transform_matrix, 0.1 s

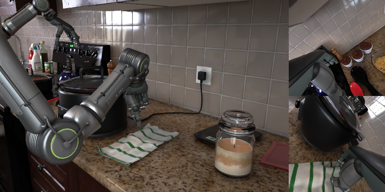R 610 -185 76, 13 -19 -97, 48 87 -10, 22, tips 18 28 148, 18 83 149, 8 52 88, -12 48 79, -25 47 71. L 689 496 307, 0 0 -100, -100 0 0, 114, tips 18 13 147, 25 -124 148, 5 -124 149, -15 -125 145, -33 -123 122. Camera 37 -846 403, 66 71 -26, 73 -68 0
right matrix: -0.869 0.476 0.134 0.610 0.449 0.873 -0.189 -0.185 -0.207 -0.104 -0.973 0.076; gripper: 0.022; thumb: 0.018 0.028 0.148; index: 0.018 0.083 0.149; middle: 0.008 0.052 0.088; ring: -0.012 0.048 0.079; little: -0.025 0.047 0.071
left matrix: 0.000 -1.000 -0.002 0.689 -1.000 0.000 -0.001 0.496 0.001 0.002 -1.000 0.307; gripper: 0.114; thumb: 0.018 0.013 0.147; index: 0.025 -0.124 0.148; middle: 0.005 -0.124 0.149; ring: -0.015 -0.125 0.145; little: -0.033 -0.123 0.122

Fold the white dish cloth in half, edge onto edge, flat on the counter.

right matrix: -0.765 0.639 0.077 0.646 0.626 0.767 -0.139 -0.183 -0.148 -0.058 -0.987 0.075; thumb: 0.018 0.027 0.148; index: 0.017 0.084 0.149
left matrix: -0.001 -1.000 -0.001 0.689 -1.000 0.001 0.000 0.496 0.000 0.001 -1.000 0.307
